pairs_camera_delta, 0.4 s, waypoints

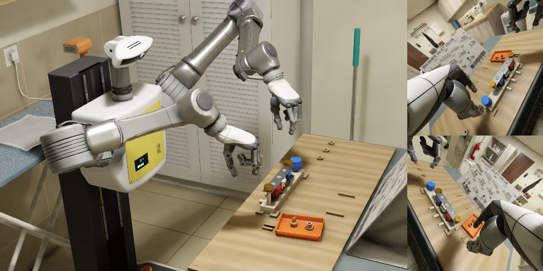R 110 94 1639, 10 90 42, 99 -7 -8, 21, tips 14 24 134, 16 77 136, 7 47 80, -11 44 71. L 250 -23 1874, 8 92 39, -58 -27 77, 21, tips 14 -25 135, 16 -77 135, 7 -47 80, -11 -44 72. Base. Camera 954, -6 -91 -42

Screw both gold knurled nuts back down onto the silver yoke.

done
